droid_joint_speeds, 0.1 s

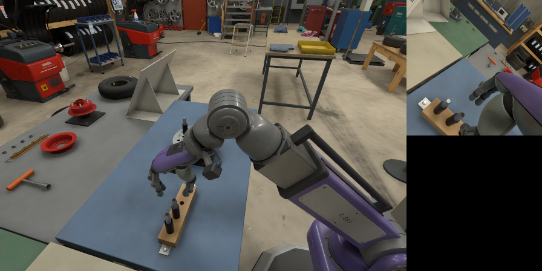R joints -9 131 62 -4 -94 5, 568 82 122, 0 0 -100, 100 4 0, 42, tips 15 19 122, 24 76 123, 7 76 123, -8 31 78, -18 32 70. Torso joints 350. Camera 441 361 492, 16 -79 -59, -98 -19 -1

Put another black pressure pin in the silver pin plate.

[-0.01, -0.01, -0.002, 0.00, 0.01, 0.01, 0.55, 0.000, 0.000, 0.000, 0.000, 0.000, 0.000, 0.000, 0.000, 0.000, 0.000, 0.000, 0.000, 0.000, 0.000, 0.000, 0.000]
